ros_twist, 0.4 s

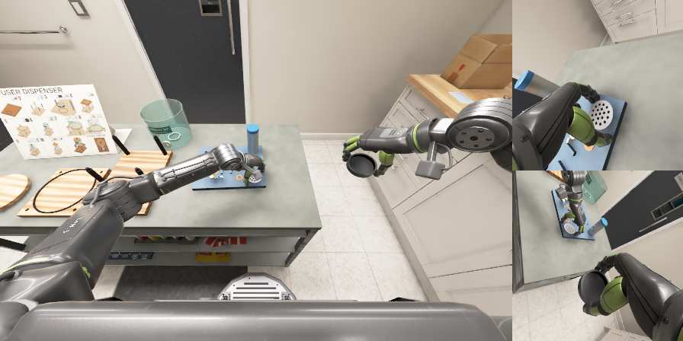R 407 -292 243, 13 -12 -98, 71 71 1, 69, tips 15 3 125, 23 87 126, 6 87 125, -10 43 55, -22 42 51. L 519 8 33, 0 0 -100, -79 62 0, 76, tips 15 -1 124, 23 -92 125, 6 -92 125, -10 -41 66, -21 -39 60. Base. Head 0 52. Camera 98 -2 603, 62 0 -78, 0 -100 0

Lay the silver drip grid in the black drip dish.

right_twist: {linear: {x: 0.000, y: 0.000, z: 0.000}, angular: {x: 0.00, y: 0.00, z: 0.00}}
right_gripper: {position: 0.054}
right_thumb: {thumb_x: -0.003, thumb_y: -0.003, thumb_z: -0.002}
right_index: {index_x: 0.004, index_y: 0.000, index_z: 0.000}
right_middle: {middle_x: 0.000, middle_y: 0.003, middle_z: 0.002}
right_ring: {ring_x: -0.001, ring_y: 0.001, ring_z: 0.002}
right_little: {little_x: 0.001, little_y: -0.002, little_z: 0.003}
left_twist: {linear: {x: 0.000, y: 0.000, z: 0.000}, angular: {x: 0.00, y: 0.00, z: 0.00}}
left_gripper: {position: 0.059}
left_thumb: {thumb_x: 0.000, thumb_y: -0.017, thumb_z: 0.000}
left_index: {index_x: 0.000, index_y: 0.017, index_z: 0.000}
left_middle: {middle_x: 0.000, middle_y: 0.017, middle_z: 0.000}
left_ring: {ring_x: 0.000, ring_y: 0.000, ring_z: 0.000}
left_little: {little_x: 0.000, little_y: 0.000, little_z: 0.000}
cmd_vel: {linear: {x: 0.000, y: 0.000}, angular: {z: 0.000}}
head: {pan: 0.00, tilt: 0.00}
